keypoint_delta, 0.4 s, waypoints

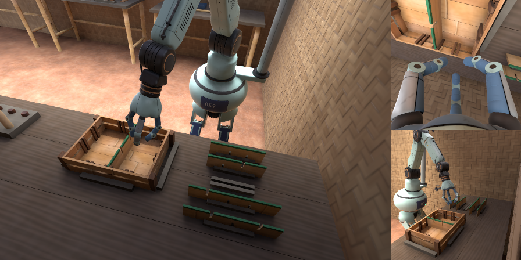R -150 459 416, -26 92 -31, 83 5 -55, 36, tips 0 -26 146, 23 13 146, -22 13 146. Base. Camera 1421, 4 71 71, 100 -6 0

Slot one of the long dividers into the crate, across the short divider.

R591503443534509478498475459t500500500i500500500m500500500
